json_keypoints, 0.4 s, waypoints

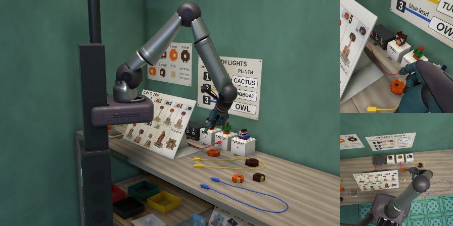R 411 -50 163, -35 23 -91, 61 79 -3, 72, tips 15 -12 123, 15 106 124, 6 43 74, -10 40 66, -21 39 59. Base. Camera -212 -1426 602, 29 93 -24, 95 -30 0
{"arm": {"points": [452.2, -77.7, 272.4, 382.6, -86.6, 164.7, 438.4, -13.4, 162.0], "thumb": [14.6, -12.5, 122.9], "index": [15.0, 105.9, 123.5], "middle": [5.9, 43.3, 74.4], "ring": [-10.0, 40.3, 66.0], "little": [-21.1, 39.5, 59.3]}, "base": [0.0, 0.0, 0.000]}

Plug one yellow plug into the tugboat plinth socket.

{"arm": {"points": [432.5, -86.1, 266.4, 357.4, -94.5, 162.4, 405.3, -15.9, 162.2], "index": [14.9, 106.0, 123.1], "middle": [5.9, 43.3, 74.2], "ring": [-10.0, 40.3, 65.6], "little": [-21.0, 39.6, 58.9]}, "base": [0.0, 0.1, 0.000]}
